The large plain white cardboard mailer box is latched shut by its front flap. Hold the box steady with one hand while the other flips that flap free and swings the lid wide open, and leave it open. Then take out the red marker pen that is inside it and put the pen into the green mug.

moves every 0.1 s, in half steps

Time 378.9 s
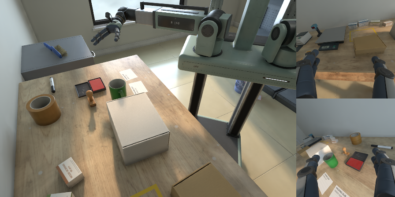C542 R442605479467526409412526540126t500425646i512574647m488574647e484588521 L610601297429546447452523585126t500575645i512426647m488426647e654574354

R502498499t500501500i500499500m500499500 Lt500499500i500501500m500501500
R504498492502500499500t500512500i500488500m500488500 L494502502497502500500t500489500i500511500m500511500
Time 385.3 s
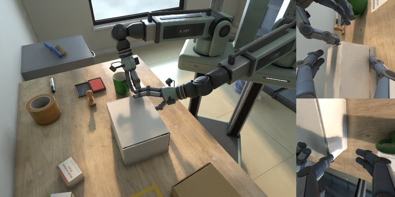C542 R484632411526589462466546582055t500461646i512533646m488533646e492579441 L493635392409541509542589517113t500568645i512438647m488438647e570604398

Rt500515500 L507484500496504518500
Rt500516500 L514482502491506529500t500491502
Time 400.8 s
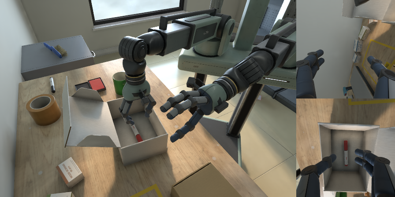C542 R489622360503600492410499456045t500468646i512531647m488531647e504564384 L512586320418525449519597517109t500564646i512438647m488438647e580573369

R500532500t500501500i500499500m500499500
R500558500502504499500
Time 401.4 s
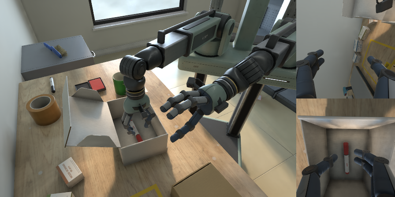C542 R489635359504600492409500458040t500472645i512529647m488529647e503577383 L512586320418526449519597517109t500564646i512438647m488438647e580573369

R504578495t500501500
R504560495
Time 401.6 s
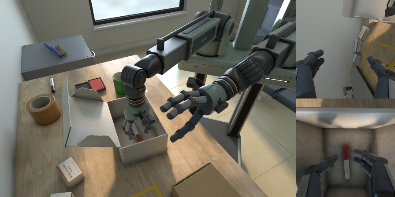C542 R490644359504600492409500458035t500474645i512526646m488526646e503583383 L512586320418526449519597517109t500564646i512438647m488438647e580573369

R503546498t500499500
R502530496
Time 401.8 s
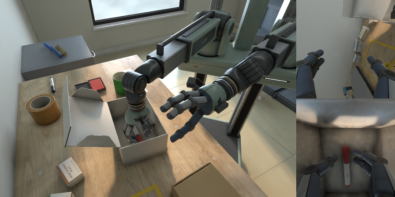C542 R490649358504600492409500458036t500474645i512526646m488526646e503587382 L512586320418526449519597517109t500564646i512438647m488438647e580573369

R502520499
R502510499
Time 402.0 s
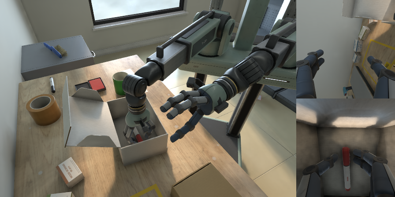C542 R490651358504600492409500458036t500473645i512526646m488526646e503589382 L512586320418526449519597517109t500564646i512438647m488438647e580573369

hold
hold
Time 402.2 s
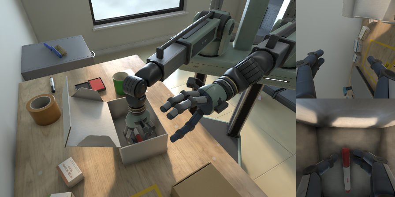C542 R490652358504600492409500458036t500473645i512526646m488526646e503589382 L512586320418526449519597517109t500564646i512438647m488438647e580573369

Rt500504500i500495500m500495500
hold
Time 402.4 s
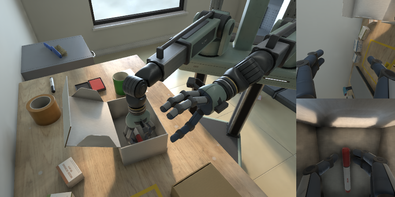C542 R490652358504600492409500458034t500474645i512525646m488525646e503589382 L512586320418525449519597517109t500564646i512438647m488438647e580573369

Rt500504500i500495500m500495500
Rt500504500i500495500m500495500
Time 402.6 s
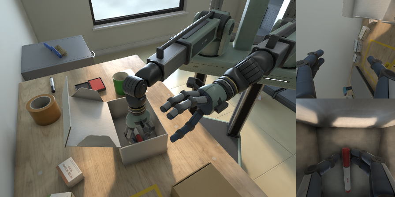C542 R490652358504600492409500458028t500477645i512522646m488522646e503589382 L512586320418525449519597517109t500564646i512438647m488438647e580573369

Rt500504500i500495500m500495500
Rt500504500i500495500m500495500
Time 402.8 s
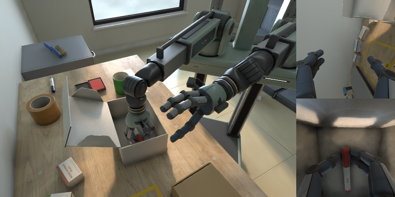C542 R490652358504600492409500458023t500479645i512519646m488519647e503589382 L512586320418525449519597517109t500564646i512438647m488438647e580573369

Rt500504500i500495500m500495500
Rt500504500i500495500m500495500
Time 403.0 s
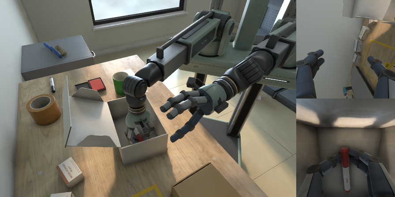C542 R490652358504600492409500458019t500481645i512517647m488517647e503589382 L512586320418525449519597517109t500564646i512438647m488438647e580573369

Rt500499500i500495500m500499500
Rt500505498i500496498m500496498
